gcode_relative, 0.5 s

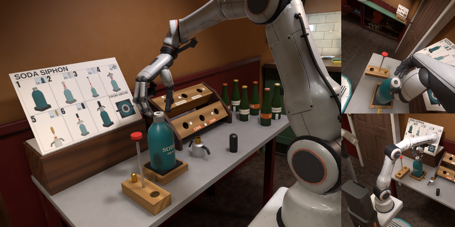R 582 -14 1013, -15 6 -99, 33 94 1, 48, tips 21 32 177, 34 101 178, 9 101 178, -14 57 89, -31 56 79. Base. Camera -41 544 1278, 67 -67 -32, -72 -69 -8

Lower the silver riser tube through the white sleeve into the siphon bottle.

G91 G1 X-16.3 Y41.6 Z37.0 A-0.6 B-2.3 C4.6 S43.6
M100 (thumb) -0.1 2.5 0.0
M100 (index) 0.0 -2.5 0.0
M100 (middle) 0.0 -2.1 0.0
M100 (ring) 0.1 -0.5 3.6
M100 (little) 1.1 -0.5 3.9
